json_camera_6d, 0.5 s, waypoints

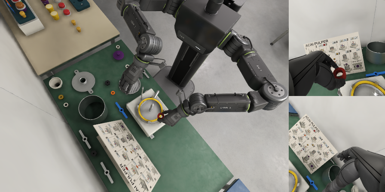R -46 -50 723, -7 35 93, -66 69 -31, 81, tips 13 -10 103, 18 89 104, 3 89 105, -11 90 102, -24 88 86. L 85 102 821, -42 6 90, 61 -72 33, 16, tips 13 -20 105, 13 -59 105, 6 -38 53, -9 -36 47, -18 -35 43. Base. Camera 1844, 7 -36 -93
{"right": {"position": [-0.046, -0.050, 0.723], "rotation": [0.749, 0.636, -0.184, -0.658, 0.685, -0.311], "gripper": 0.081, "thumb": [0.013, -0.010, 0.103], "index": [0.018, 0.089, 0.104], "middle": [0.003, 0.089, 0.105], "ring": [-0.011, 0.090, 0.102], "little": [-0.024, 0.088, 0.086]}, "left": {"position": [0.085, 0.102, 0.821], "rotation": [-0.670, -0.690, -0.272, 0.609, -0.721, 0.330], "gripper": 0.016, "thumb": [0.013, -0.020, 0.105], "index": [0.013, -0.059, 0.105], "middle": [0.006, -0.038, 0.053], "ring": [-0.009, -0.036, 0.047], "little": [-0.018, -0.035, 0.043]}, "base": [0.000, 0.000, 0.000]}

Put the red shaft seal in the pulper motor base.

{"right": {"position": [-0.047, -0.050, 0.723], "rotation": [0.749, 0.636, -0.186, -0.658, 0.685, -0.312], "gripper": 0.081, "thumb": [0.013, -0.010, 0.103], "index": [0.018, 0.089, 0.104], "middle": [0.003, 0.089, 0.105], "ring": [-0.011, 0.090, 0.102], "little": [-0.024, 0.088, 0.086]}, "left": {"position": [0.052, 0.031, 0.893], "rotation": [-0.668, -0.692, -0.275, 0.612, -0.720, 0.327], "gripper": 0.000, "thumb": [0.014, -0.034, 0.101], "index": [0.015, -0.045, 0.101], "middle": [0.006, -0.038, 0.053], "ring": [-0.009, -0.035, 0.047], "little": [-0.018, -0.035, 0.043]}, "base": [0.000, 0.000, 0.000]}
